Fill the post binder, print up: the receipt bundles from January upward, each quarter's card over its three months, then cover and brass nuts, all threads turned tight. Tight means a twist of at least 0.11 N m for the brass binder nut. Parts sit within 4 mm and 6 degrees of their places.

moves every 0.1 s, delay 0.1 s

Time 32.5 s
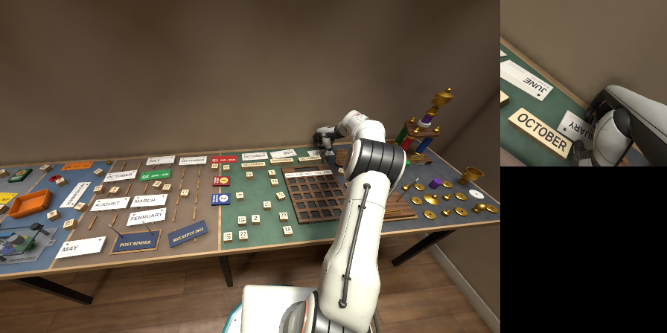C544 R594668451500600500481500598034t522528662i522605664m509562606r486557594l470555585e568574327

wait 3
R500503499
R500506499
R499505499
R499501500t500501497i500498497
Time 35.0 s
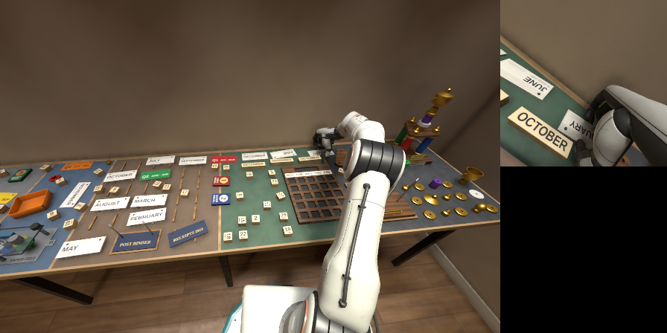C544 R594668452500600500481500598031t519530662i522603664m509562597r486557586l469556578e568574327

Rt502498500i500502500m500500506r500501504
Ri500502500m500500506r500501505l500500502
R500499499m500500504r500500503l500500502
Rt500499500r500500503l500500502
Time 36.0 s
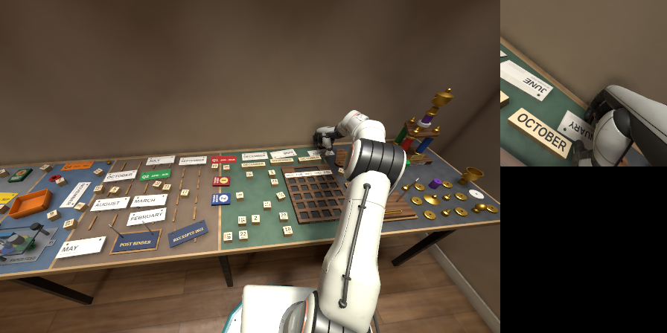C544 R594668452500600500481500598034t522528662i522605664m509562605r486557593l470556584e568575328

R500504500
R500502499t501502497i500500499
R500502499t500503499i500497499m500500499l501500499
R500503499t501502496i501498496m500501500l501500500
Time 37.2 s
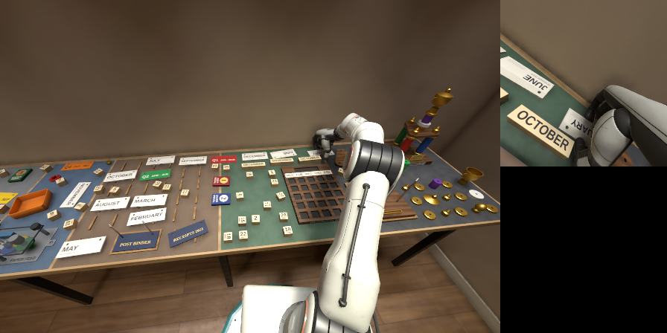C544 R595671452500600500481500598029t523532658i523601658m509561601r486557589l470555581e568576328

R499499499m500501497r499501497
Rm500501498l500501498
hold
R500498499t500504499i500496499m500500498r500501498l500501498
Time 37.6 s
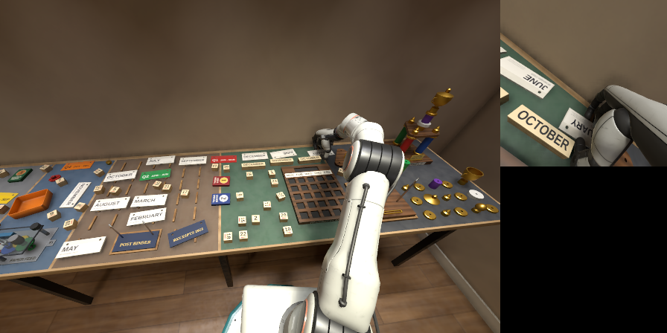C544 R594671452500600500481500598029t522532657i523601658m509562597r486558587l469557579e568576328

R500497499i501495498m500500498
R500496499t501505498m500500497r500501497l501501498
R500495500t501506498i501494498m500501497r500501497l501501498
R500493500
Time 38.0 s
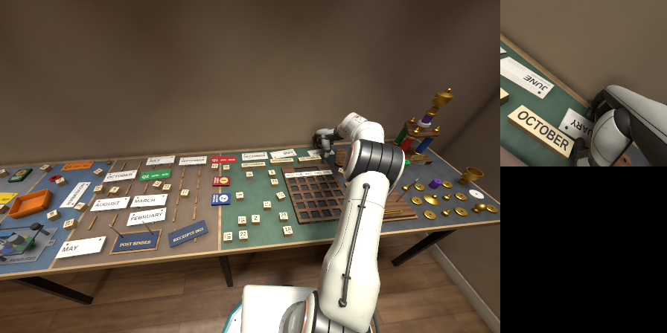C544 R595670452500600500481500598029t523531657i524601657m509563594r486559584l470558576e568575328

R500490499t501508498i501493498m500501497r500501497l500501497
R499482499
R499474499m500501497r499501497
R499463499
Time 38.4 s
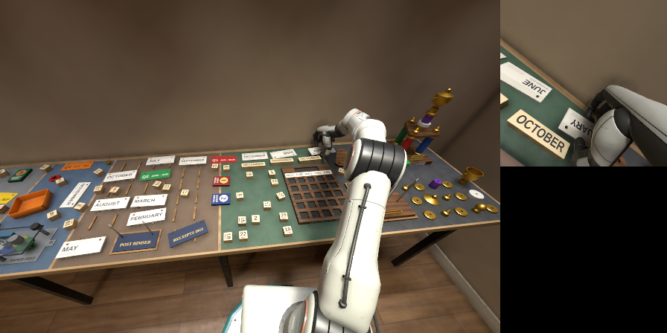C544 R594663452500600500481500598030t523531657i524601657m509564591r486560581l469559573e567573327

R499456496500502500500
R497458487500512500500
R495470477499521500500
R493482474499524500500
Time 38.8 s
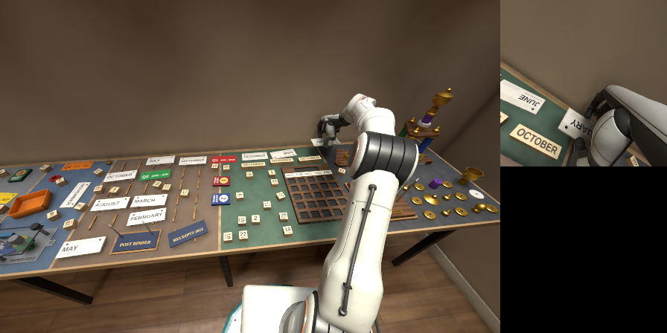C544 R594646447500600500499500600030t523531657i524601657m509564590r485560580l469559573e563562318

R493492475499524499500
R494497476499523499500
R493497476499522499500
R494497476499522499500
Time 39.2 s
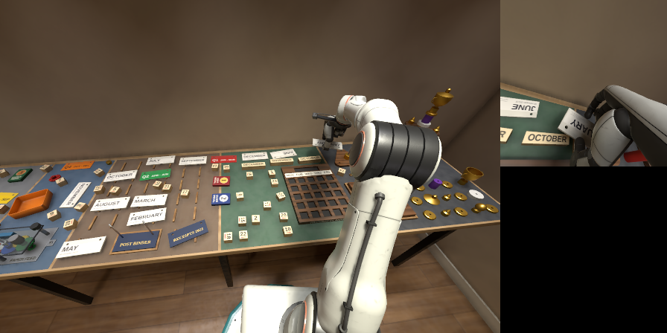C544 R591644436499600500534500594030t523531657i524601657m509564590r485560580l469559573e555551307

R494497477499522499500
R494497476499523499500
R493497473499526499500
R493497471499527500500
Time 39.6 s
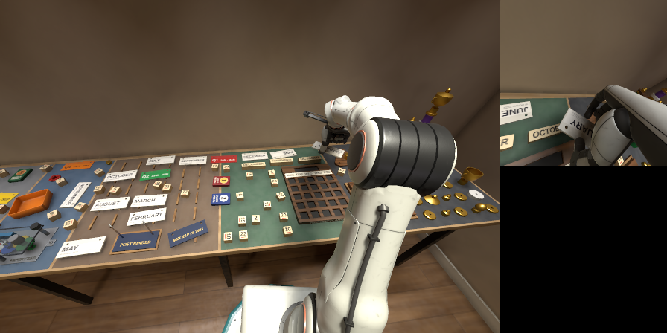C544 R589642425499600501566500575030t523531657i524601657m509564590r485560580l469559573e549546300

R493497468498531500500
R492496465498534499500
R491496465498534499500
R491497464498535499500
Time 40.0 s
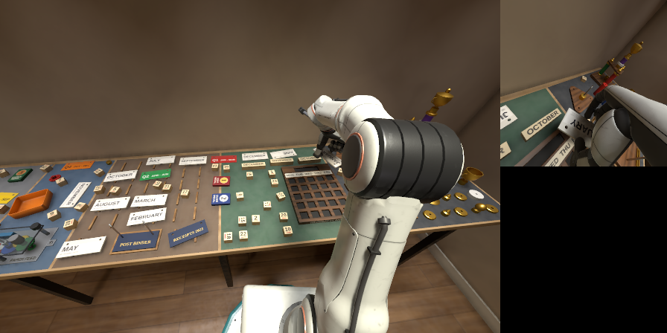C544 R586640411500600502594500535030t523531657i524601657m509564590r485560580l469559573e544543296

R492496464498535500500
R492496464497535500500
R492496464497535500500
R491497464498535501500
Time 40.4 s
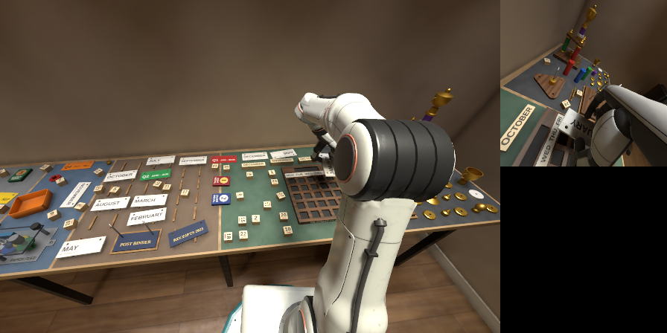C544 R582639395501600502598500482030t523531657i524601657m509564590r485560580l469559573e542543296

R492496464498535501500
R492496464497534501500
R492497463497535501500
R492497463498536501500
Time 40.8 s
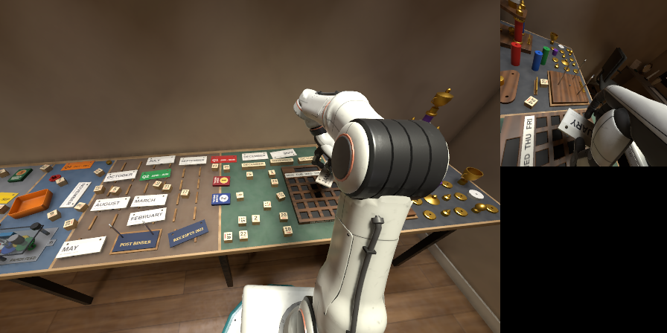C544 R579637380501600502575500434030t523532657i524601657m509564590r485560580l469559573e543544297

R492497464498535501500
R492496464498534501500
R492496466498532501500
R493497470498529501500t500509497m500500499r500502499l500500499
